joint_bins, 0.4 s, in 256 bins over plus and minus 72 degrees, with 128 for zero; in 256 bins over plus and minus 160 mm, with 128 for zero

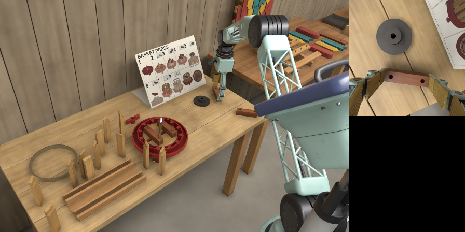R joints 33 57 67 0 55 -90, 856 -535 34, 0 0 -100, 84 -55 0, 111. Torso joints 23. Base. Camera -66 687 1096, 55 -53 -64, -66 -75 6

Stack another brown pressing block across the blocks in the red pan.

126 122 133 128 130 136 146 128 128 128 128
